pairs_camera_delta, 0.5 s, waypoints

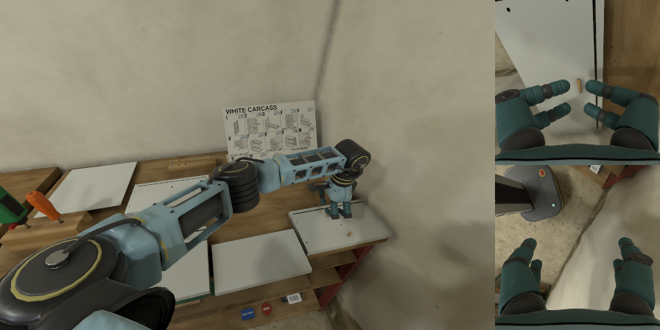R 357 279 232, 0 79 62, 77 -39 50, 112, tips 19 -66 131, 19 66 131, -19 66 131, -19 -66 131. L 272 147 618, 3 78 63, -6 -63 78, 17, tips 19 17 109, 19 -17 109, -19 -17 109, -19 17 109. Base. Head 37 38. Camera 555, 0 -79 -61

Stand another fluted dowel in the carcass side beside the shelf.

R: position x=+0 y=+0 z=+0 rotation rx=+0.0 ry=+0.0 rz=+0.0 thumb thumb_x=+0 thumb_y=+0 thumb_z=+0 index index_x=+0 index_y=+0 index_z=+0 middle middle_x=+0 middle_y=+1 middle_z=+0 ring ring_x=+0 ring_y=+0 ring_z=+0 | L: position x=-8 y=+6 z=+4 rotation rx=-1.5 ry=-9.1 rz=-4.7 grip=-1 thumb thumb_x=+0 thumb_y=+0 thumb_z=+0 index index_x=+0 index_y=+0 index_z=+0 middle middle_x=+0 middle_y=+0 middle_z=+0 ring ring_x=+0 ring_y=+0 ring_z=+0 | base forward=+0 left=+0 turn_left=+0.0
